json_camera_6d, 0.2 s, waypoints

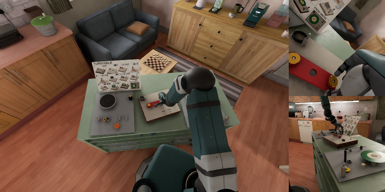R 131 45 976, 0 53 85, -12 -84 53, 23, tips 15 21 124, 14 75 126, 6 44 74. Base. Head 32 58. Camera 943, 0 -53 -85
{"arm": {"position": [0.131, 0.045, 0.976], "rotation": [-0.993, 0.099, -0.063, -0.117, -0.843, 0.525], "gripper": 0.023, "thumb": [0.015, 0.021, 0.124], "index": [0.014, 0.075, 0.126], "middle": [0.006, 0.044, 0.074]}, "base": [0.000, 0.000, 0.000], "head": [0.558, 1.012]}

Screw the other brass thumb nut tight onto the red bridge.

{"arm": {"position": [0.131, 0.045, 0.976], "rotation": [-0.993, 0.099, -0.061, -0.116, -0.843, 0.525], "gripper": 0.022, "thumb": [0.015, 0.021, 0.124], "index": [0.014, 0.073, 0.126], "middle": [0.006, 0.044, 0.074]}, "base": [0.000, 0.000, 0.000], "head": [0.561, 1.012]}
